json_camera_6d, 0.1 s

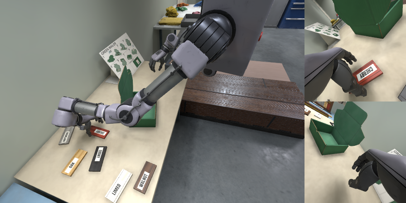R 33 -235 1094, -8 77 63, -88 24 -41, 31, tips 14 24 124, 23 70 125, 5 70 125, -13 71 121, -33 70 110. L -327 150 848, 7 72 69, -36 66 -66, 85, tips 15 3 125, 25 -97 126, 5 -97 125, -15 -97 122, -38 -94 107. Base. Camera 714, -7 -72 -68
{"right": {"position": [0.033, -0.235, 1.094], "rotation": [0.465, 0.587, -0.663, -0.881, 0.237, -0.408], "gripper": 0.031, "thumb": [0.014, 0.024, 0.124], "index": [0.023, 0.070, 0.125], "middle": [0.005, 0.070, 0.125], "ring": [-0.013, 0.071, 0.121], "little": [-0.033, 0.070, 0.110]}, "left": {"position": [-0.327, 0.150, 0.848], "rotation": [0.930, 0.200, -0.308, -0.360, 0.659, -0.660], "gripper": 0.085, "thumb": [0.015, 0.003, 0.125], "index": [0.025, -0.097, 0.126], "middle": [0.005, -0.097, 0.125], "ring": [-0.015, -0.097, 0.122], "little": [-0.038, -0.094, 0.107]}, "base": [0.000, 0.000, 0.000]}

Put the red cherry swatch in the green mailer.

{"right": {"position": [0.033, -0.235, 1.094], "rotation": [0.465, 0.587, -0.663, -0.881, 0.237, -0.408], "gripper": 0.031, "thumb": [0.014, 0.024, 0.124], "index": [0.022, 0.070, 0.125], "middle": [0.005, 0.070, 0.125], "ring": [-0.013, 0.070, 0.121], "little": [-0.033, 0.070, 0.110]}, "left": {"position": [-0.327, 0.153, 0.851], "rotation": [0.929, 0.202, -0.310, -0.364, 0.658, -0.659], "gripper": 0.084, "thumb": [0.015, 0.002, 0.125], "index": [0.025, -0.095, 0.126], "middle": [0.005, -0.095, 0.125], "ring": [-0.015, -0.095, 0.122], "little": [-0.038, -0.093, 0.107]}, "base": [0.000, 0.000, 0.000]}
